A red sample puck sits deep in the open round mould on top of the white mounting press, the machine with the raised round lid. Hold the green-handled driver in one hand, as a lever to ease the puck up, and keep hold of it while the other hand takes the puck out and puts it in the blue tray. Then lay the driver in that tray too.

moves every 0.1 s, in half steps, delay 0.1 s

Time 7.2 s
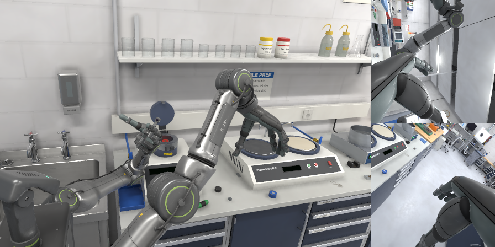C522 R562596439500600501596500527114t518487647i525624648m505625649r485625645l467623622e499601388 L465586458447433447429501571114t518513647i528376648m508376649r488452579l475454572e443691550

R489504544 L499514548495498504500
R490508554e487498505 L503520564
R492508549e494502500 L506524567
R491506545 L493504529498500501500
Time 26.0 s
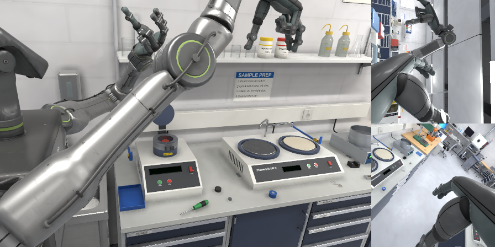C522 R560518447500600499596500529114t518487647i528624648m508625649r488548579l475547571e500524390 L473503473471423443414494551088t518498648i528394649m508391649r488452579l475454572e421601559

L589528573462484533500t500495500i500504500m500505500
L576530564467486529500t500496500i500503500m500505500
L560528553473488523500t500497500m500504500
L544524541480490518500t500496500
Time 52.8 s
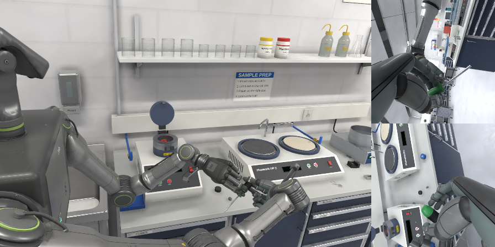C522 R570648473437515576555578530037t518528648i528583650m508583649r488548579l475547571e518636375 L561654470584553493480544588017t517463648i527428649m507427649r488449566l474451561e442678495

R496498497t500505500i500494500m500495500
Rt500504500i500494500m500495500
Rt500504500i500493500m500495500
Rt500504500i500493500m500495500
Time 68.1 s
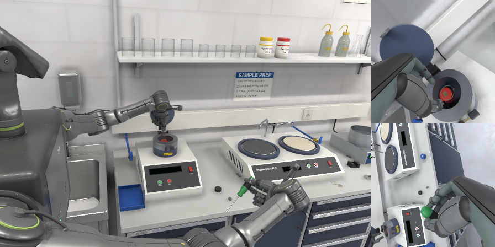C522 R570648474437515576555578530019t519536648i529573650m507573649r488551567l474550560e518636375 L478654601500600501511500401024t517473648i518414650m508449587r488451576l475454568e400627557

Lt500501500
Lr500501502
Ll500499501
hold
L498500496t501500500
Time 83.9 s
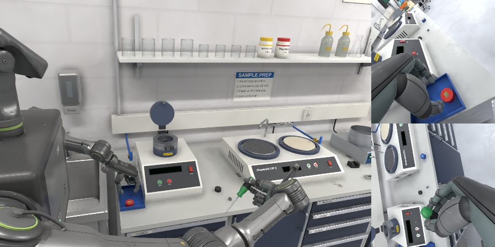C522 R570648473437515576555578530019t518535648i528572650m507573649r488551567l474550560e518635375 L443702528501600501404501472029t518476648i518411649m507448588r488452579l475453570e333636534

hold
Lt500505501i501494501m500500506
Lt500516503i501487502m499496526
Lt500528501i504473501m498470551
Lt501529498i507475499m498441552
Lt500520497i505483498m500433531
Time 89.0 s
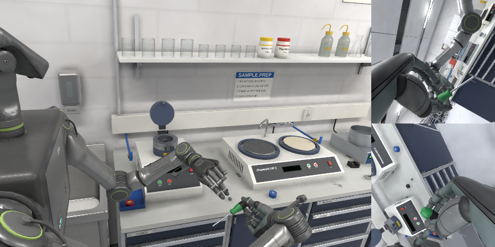C522 R563657454444501583531593520019t517536648i529572650m508573649r488551567l474550560e512654361 L542652460568555451500566575043t518474648i528414649m507414649r488452579l474453571e436678502

L530526466
L538532463
L539532464
L538530467
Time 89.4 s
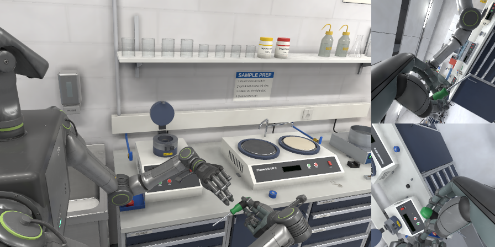C522 R563657454444501583531593520019t518535648i529572650m508573649r488551567l474550560e512654361 L547657455568555451501566575043t518474648i528414649m507414649r488452579l474453571e440679495

L531526472
L525520477
L515512484
hold
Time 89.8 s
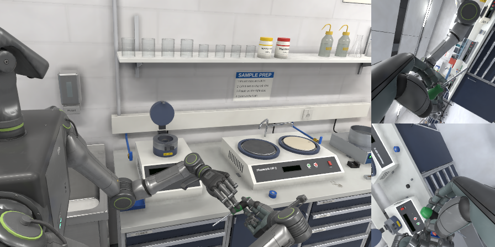C522 R563657454444501583531593520019t518535648i529572650m508573649r488551567l474550560e512654361 L552660452568555451501566575043t518474648i528414649m507414649r488452579l474453571e443679490

hold
hold
Lt500498500i500501500m500501500
Lt500495500i500504500m500504500
Lt500495500
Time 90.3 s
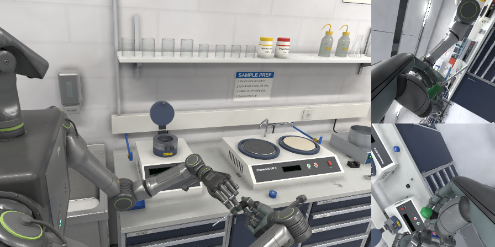C522 R563657454444501583531593520019t518535648i529572650m508573649r488551567l474550560e512654361 L552661451568555451500566575040t518472648i528415649m507415649r488452579l474453571e443679490

Lt500495500i500504500m500504500
Lt500496500i500504500m500504500
Rt505520494 Lt500496500i500504500m500504500
Lt500496500i500504500m500504500
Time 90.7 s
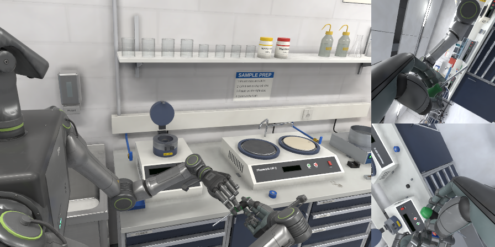C522 R563657454444501583531593520019t518535648i529572650m508573649r488551567l474550560e512654361 L552661451568555451500566575029t518467648i528421649m507420649r488452579l474453571e443679490

Lt500496500i500504500m500504500
Lt500496500i500504500m500504500
Lt500496500i500504500m500504500
Lt500496500i500505500m500499500
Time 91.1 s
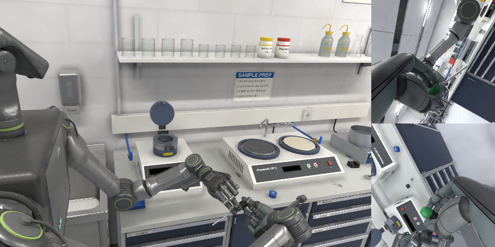C522 R563657454444501583531593520019t518536648i529572650m508573649r488551567l474550560e512654361 L552661451568555451500566575020t518462648i528425649m507424649r488452579l474453571e443679490

Lt500497499i500501500m500501500
Lt501490497i499504499m500505498r500500497l501500498
Lt501484494i499507497m500508497r500500496l501500497
Lt501482494i499509497m500509497
Li499510497m499509497r500500496l501500497
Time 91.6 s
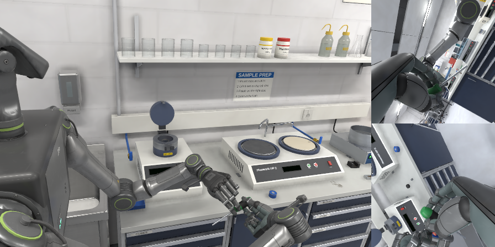C522 R563657454444501583531593520019t518535648i529572650m508573649r488551567l474550560e512654361 L552661451568555451500566575017t518460647i528426649m508424649r488452576l475453569e443679490

Ll501499497
Lr500500497
Li498509497r500500497l500500497
hold
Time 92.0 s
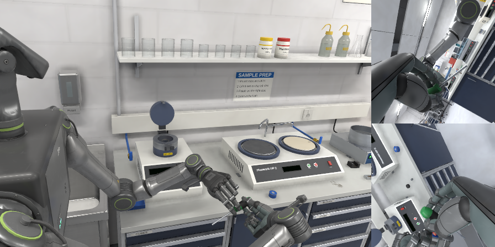C522 R563657454444501583531593520019t519535648i529572650m508573649r488551567l474550560e512654361 L552661451568555451500566575017t518460648i528426649m507425649r489452572l475452566e443679490

Lr500499497l500500497
Rt503516496i498491497m499495498
Rt501505499i499497499m500498499 Lr499499497l500499498
Rt500499500i500501500m500501500
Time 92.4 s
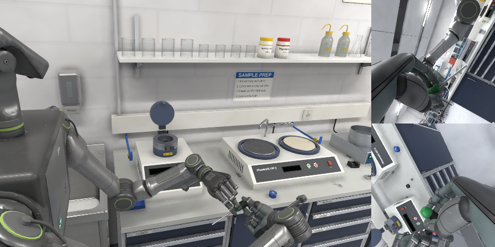C522 R563657454444501583531593520020t519535648i529573650m507574649r488551567l474550560e512654361 L552661451568555451500566575017t518460647i528426649m507425649r489451569l475452562e443679490

hold
Rt500499500m500501500 Lr500498499l500499499
Rt500499500i500501500
Rt500497500i500503500m500503500
Rt500494500i499508499m500506500r500498503l501498502
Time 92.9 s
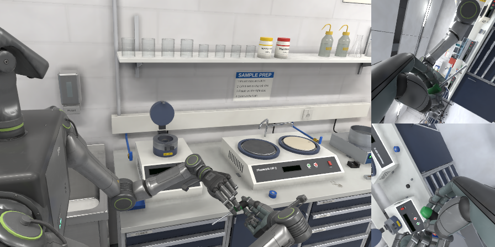C522 R563657454444501583531593520025t518533648i529575650m508576649r488551567l474550560e512654361 L552661451568555451500566575017t518460648i528426649m507425649r488450567l474451561e443679490

Rt500492500i499511499m500509500r500497504l500499504
Rm500508500r500498508l501497505
Rt500498500r500500505l501499506
Ri500501500r500499503l500500504
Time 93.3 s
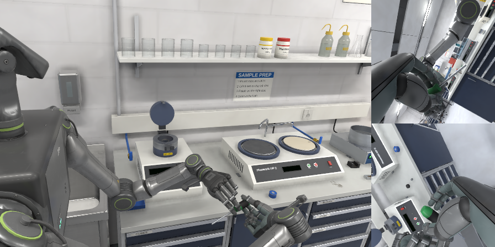C522 R563657454444501583531593520042t518525648i528586649m508585649r488549574l475547566e512654361 L552661451568555451500566575017t518460648i528426649m507425649r488450567l474451561e443679490

Rr500500502l500500504
Rr500500502l500500502
Rr500500502l500500502
Rr500500502l501500502
Rr500500502
Rr500499502
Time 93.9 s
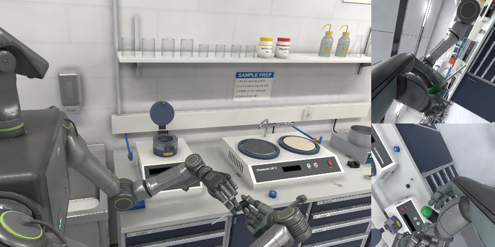C522 R563657454444501583531593520042t518526648i528586649m508586649r488549578l475547571e512654361 L552661451568555451500566575017t518460648i528426649m507425649r488450567l474451561e443679490

hold
R499498494
R510496478
R521496459
R534496445
R537496438
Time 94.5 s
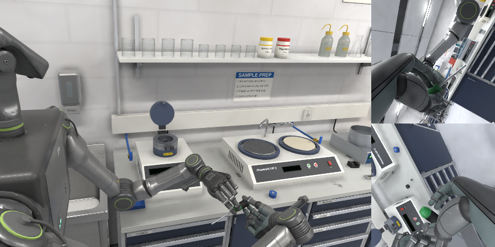C522 R565656451444502583531593519042t518526648i528586649m508586649r489548579l475547571e514653358 L552661452568555451500566575017t518460648i528426649m507425649r488450567l474451561e443679490

R535496442
R528496452 L496500500501498502500
R518496467 L477510508502494508500
L453522518504490518500
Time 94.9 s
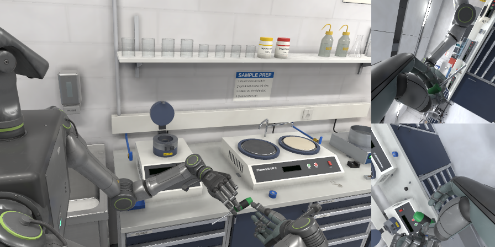C522 R571656443444501583531593520042t518526648i528586649m508586649r489548579l475547571e517651353 L552661451567556451500566575017t518460648i528426649m507425649r488450567l474451561e443680490

L419540529506482528500
L392550539507476539500
L374558548508472545500
L367560551507468548500
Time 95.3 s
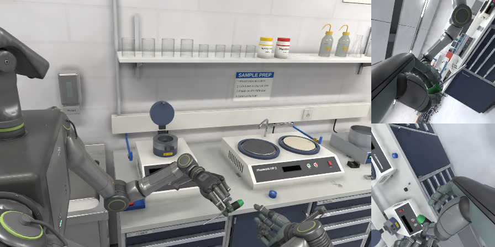C522 R572656441444501583531593520042t518526648i528586649m508586649r489548579l475547571e517650352 L541668456563567459483562576017t518460648i528426649m507425649r488450567l474451561e429685493

L363560551507466548500
L362558554504464547500
L358556555506462546500
L359554557505460544500
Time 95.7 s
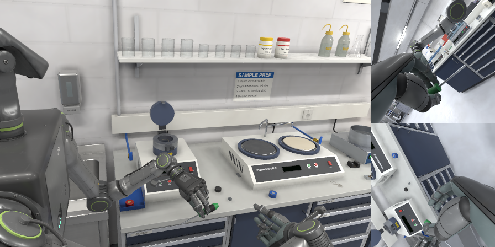C522 R572656441444501583531593520042t518526648i528586649m508586649r489548579l475547571e517650352 L520678465550582472455553572017t518460648i528426649m507425649r488450567l474451561e409688498

L357552558505458544500
L358550560504456542500
L360548563503454540500
L360546568504452538500
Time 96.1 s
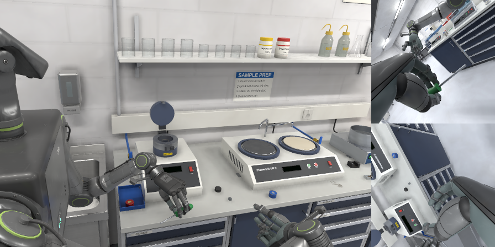C522 R572656441444501583531593520042t518526648i528586649m508586649r489548579l475547571e517650352 L498686475535592483430538560017t518460648i528426649m507425649r488450567l474451561e386686505

L361544571506448537500
L363544575507446534500
L366542578508444532500
L369542583508440532500
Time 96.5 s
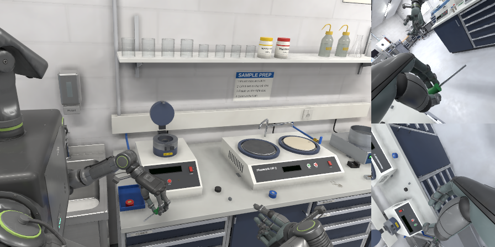C522 R572656441444501583531593520042t518526648i528586649m508586649r489548579l475547571e518650353 L476694487520598493411521539017t518460648i528426649m507425649r488450567l474451561e363678511

L373540592509438529500
L378540599512434525500
L388540610514430520500
L398538616516426515500
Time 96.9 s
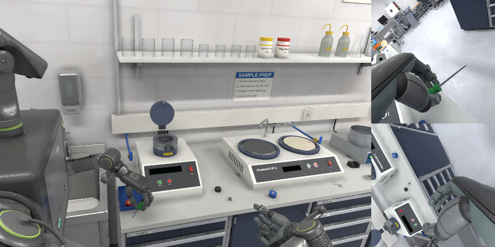C522 R572656441444501583531593520042t518526648i528586649m508586649r489548579l475547571e518650352 L456700501506600501401506508017t518460648i528426649m507425649r488450567l474451561e343666516

L410532624518424509500
L425528628521424501500
L447520627522428496500
L466516622524434489500
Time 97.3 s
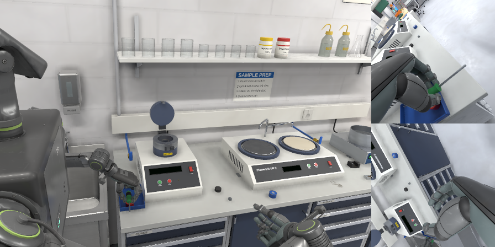C522 R572656441444501583531593520042t518526648i528586649m508586649r489548579l475547571e518650352 L443706520499600509405502470017t518460648i528426649m507425649r488450567l474451561e332656518

L483508610522442485500
L496502595521450484500
L502498576517460483500
L507496558515470484500
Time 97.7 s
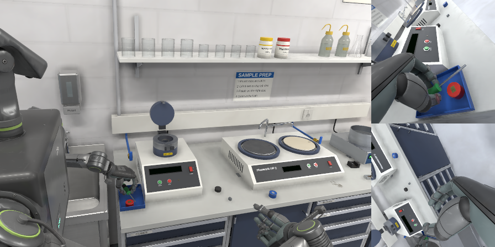C522 R572656441444501583531593520042t518526648i528586649m508586649r489548579l475547571e518650352 L440707537502598519419513443017t518460648i528426649m507425649r488450567l474451561e331656517

L506496537510480489500
hold
hold
hold
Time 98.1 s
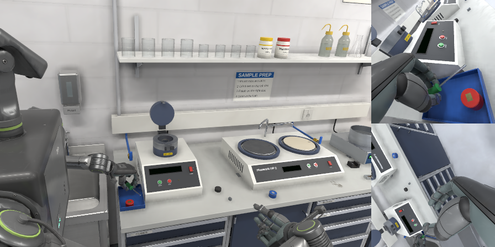C522 R572656441444501583531593520042t518526648i528586649m508586649r489548579l475547571e518650352 L441707543505597524426520436017t518460648i528426649m507425649r488450567l474451561e332658516

hold
L499496498
L499500498
L498516496503502501500t500484495m500509496r499499499
L497536495503504501500
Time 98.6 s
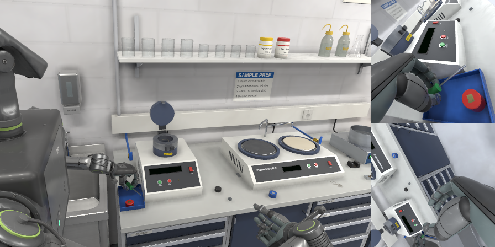C522 R572656441444501583531593520042t518526648i528586649m508586649r489548579l475547571e518650352 L441707544505597525426521435017t518460648i528426649m507425649r488450567l474451561e332658515

L497552493
L497558495501502502500
L497552495
L498542496
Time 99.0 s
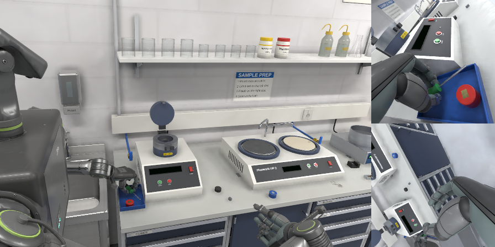C522 R572656441444501583531593519042t518526648i528586649m508586649r489548579l475547571e518650352 L441714543505597526425520437017t518460648i528427649m507425649r488449566l474451561e332665508

L498526496
Lt501487496i499506498m500507497
L497504499t501496499i500502499m500502499
Lt501501500i500499500m500501500
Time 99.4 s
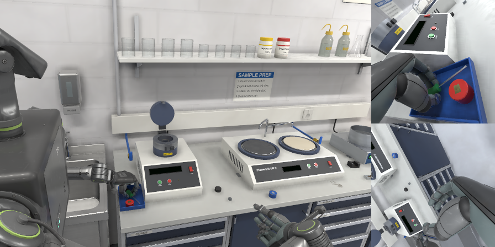C522 R572656441444501583531593520042t518526648i528586649m508586649r489548579l475547571e518650353 L441718543505597525425520437017t517460647i528426649m508424649r488449566l474451561e332666505

Lm500501500
Lt501502500m500500499
Lt501502500i500499500m500500499
Lt501505501i500497500m500498499
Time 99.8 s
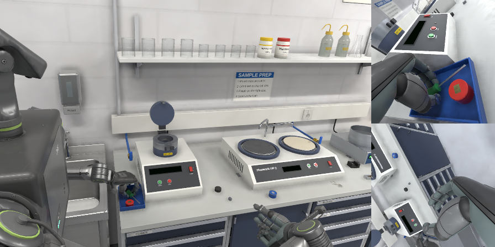C522 R572656441444501583531593520042t518526648i528586649m508586649r489548579l475547571e518650353 L441718543505597525425520437019t517461647i528425649m508422649r488449566l474451561e333666506

Lt501511501i500493500m500494500r500502503l500501502
Lt502514501i500493500m500492500r500501504l500501504
Lt502516501m500495500r501504506l501503505
Lt502516502i500499500m499500500r500501507l501502506
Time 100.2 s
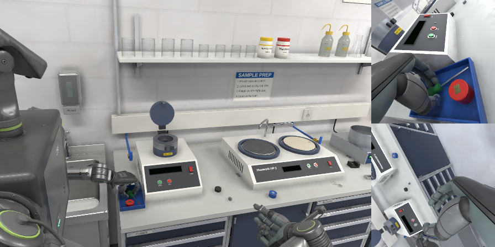C522 R572656441444501583531593520042t518526648i528586649m508586649r489548579l475547571e518650353 L442718543505597525425520437030t517464646i528418649m508416649r488451570l474452563e333666506

L495504498t502515502m500502500l501500504
Lt503514503r500499504l500499504
Lt503514503l501500502
L495506498t503514503r500500502
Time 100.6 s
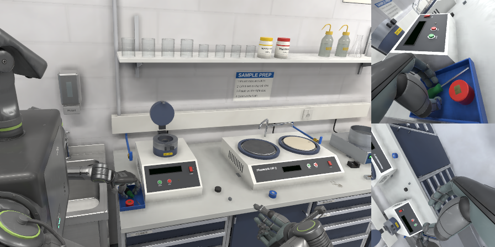C522 R572656441444501583531593520042t518526648i528586649m508586649r489548579l475547571e518650353 L442718543505597525425520437034t517469647i528417649m508417649r488452576l474453569e333666506

Lt503514502r500500502l501501501
Lt503514502
Lt503514502l500500501
hold
Lt504517502i500498500m500498500
L495506498t504518502
L493504499t504519502i500497500m500498500
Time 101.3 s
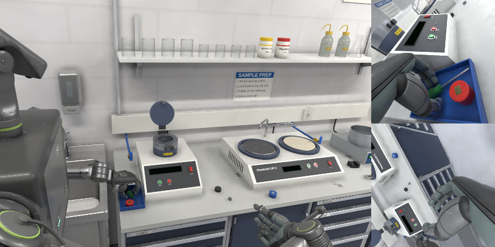C522 R572656441444501583531593520042t518526648i528586649m508586649r489548579l475547571e518650353 L442718543505597525425520437038t517471648i528416649m508415649r488452579l475454571e333666506

L493500499t504520501m500498500
L493494499t504519501i500498500
L491480495501500497500t503519500i500497500m500497500
L486460489500502496500
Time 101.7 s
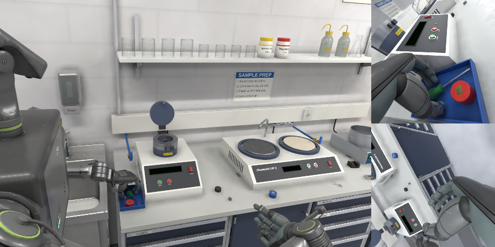C522 R572656441444501583531593520042t518526648i528586649m508586649r489548579l475547571e518650353 L441717543504597525425520437055t520486649i528413649m508413649r488452579l475454571e332665507

L469432466500506487500t500507500
L454408444498512477500t498494500
L462390423493520466500t497488500
L487382420491526458500t497487499
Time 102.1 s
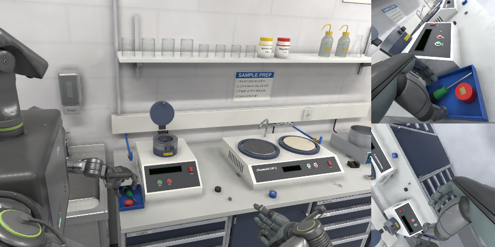C522 R572656442444501583531593520042t518526648i528586649m508586649r489548579l475547571e518650352 L437705537515596524424527440057t519487649i528411649m508412649r488452579l475454571e322653511

L538388434489528459500t498491499
L584400458489526463500
L621414481490522469500
L639426499493518475500
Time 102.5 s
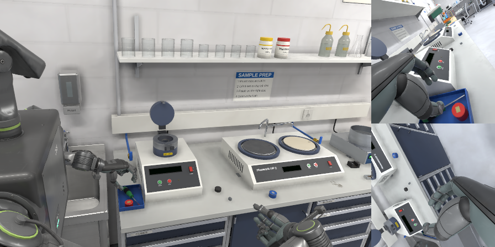C522 R572656441444501583531593520042t518526648i528586649m508586649r489548579l475547571e518650352 L446690529536592516423539449049t518478648i528411649m508412649r488452579l475454571e321643520

R499500498 L640436507494514478500
L631442512496512482500
L618448511495510485500
L604456511496510486500
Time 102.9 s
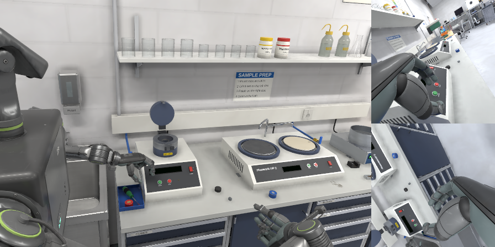C522 R572656442444501583531593519042t518526648i528586649m508586649r489548579l475547571e518650352 L468681531546588510424545453049t518478648i528411649m508412649r488452579l475454571e337649528

L586464509497508488500
L567472506
L544482504499504494500
hold
